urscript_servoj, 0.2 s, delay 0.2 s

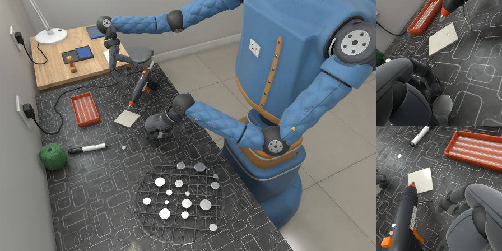R joints 51 36 -18 60 76 -102 10, 535 -329 95, -61 53 -58, 78 28 -56, 49, tips 17 2 124, 28 91 125, 6 44 75, -13 40 67. L joints 41 3 -49 85 19 -68 14, 538 -47 -2, 0 0 -100, -81 59 0, 18, tips 17 -21 107, 26 -68 108, 6 -44 75, -13 -40 67. Torso joints 310. Camera 724 588 749, -30 -62 -73, -90 44 0
servoj([0.8963, 0.6284, -0.3186, 1.0494, 1.3243, -1.7729, 0.1737]) # right
rq_move(125) # right
set_thumb([0.017, 0.002, 0.124]) # right
set_index([0.028, 0.091, 0.125]) # right
set_middle([0.006, 0.044, 0.075]) # right
set_ring([-0.013, 0.040, 0.067]) # right
servoj([0.7091, 0.0603, -0.8517, 1.4827, 0.3267, -1.1902, 0.2510]) # left
rq_move(207) # left
set_thumb([0.017, -0.021, 0.107]) # left
set_index([0.026, -0.068, 0.108]) # left
set_middle([0.006, -0.044, 0.075]) # left
set_ring([-0.013, -0.040, 0.067]) # left
set_torso([0.310])

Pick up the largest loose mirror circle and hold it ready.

servoj([0.8974, 0.6279, -0.3191, 1.0476, 1.3240, -1.7731, 0.1733]) # right
rq_move(124) # right
set_index([0.027, 0.091, 0.125]) # right
set_ring([-0.013, 0.041, 0.067]) # right
servoj([0.7058, 0.0613, -0.8539, 1.4782, 0.3242, -1.1871, 0.2505]) # left
rq_move(217) # left
set_thumb([0.017, -0.024, 0.107]) # left
set_index([0.026, -0.065, 0.108]) # left
set_middle([0.006, -0.044, 0.074]) # left
set_ring([-0.013, -0.040, 0.066]) # left
